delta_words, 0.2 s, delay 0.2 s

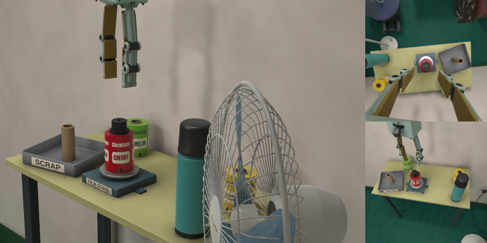R -135 314 1300, 0 100 0, -56 0 83, 81. Camera 590, 1 31 95, 100 -3 0

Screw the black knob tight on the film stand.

done
